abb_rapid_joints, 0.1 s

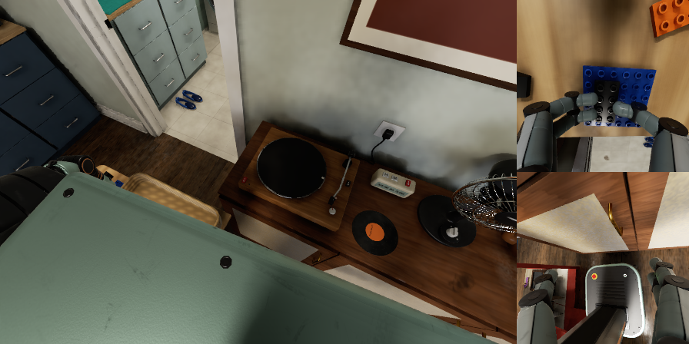R joints -42 2 81 69 -22 36, 169 -175 741, 48 34 -81, 0 -92 -39, 126, tips 0 -75 146, 12 74 147, -12 74 147. L joints -33 60 67 75 -48 -123, 206 651 855, 1 2 -100, 12 99 2, 18, tips 0 21 130, 12 -14 130, -12 -14 130. Torso joints 902. Base. Camera 109 24 1645, 44 18 -88, 37 -93 0
T_ROB_R: MoveAbsJ [-41.7,2.4,81.4,69.1,-22.0,36.5], vmax, fine, tool0;
T_ROB_R: g_MoveTo 126.1;
T_ROB_R: Set_thumb [0.0,-74.9,145.6];
T_ROB_R: Set_index [11.5,73.7,146.7];
T_ROB_R: Set_middle [-11.5,73.7,146.7];
T_ROB_L: MoveAbsJ [-32.7,60.4,67.4,75.2,-47.9,-122.7], vmax, fine, tool0;
T_ROB_L: g_MoveTo 18.4;
T_ROB_L: Set_thumb [0.0,21.3,129.5];
T_ROB_L: Set_index [11.5,-14.2,129.9];
T_ROB_L: Set_middle [-11.5,-14.3,130.3];
Set_torso [902.3];
Set_base [0.0,0.0,0.0];

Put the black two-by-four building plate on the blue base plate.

T_ROB_R: MoveAbsJ [-41.8,2.2,81.7,68.0,-21.9,37.3], vmax, fine, tool0;
T_ROB_R: Set_index [11.5,73.6,146.8];
T_ROB_R: Set_middle [-11.5,73.6,146.8];
T_ROB_L: MoveAbsJ [-28.2,56.9,63.0,72.7,-49.4,-126.2], vmax, fine, tool0;
T_ROB_L: g_MoveTo 3.3;
T_ROB_L: Set_thumb [0.0,14.9,126.9];
T_ROB_L: Set_index [11.5,-8.9,128.0];
T_ROB_L: Set_middle [-11.5,-8.9,128.1];
Set_base [0.0,-0.1,0.0];
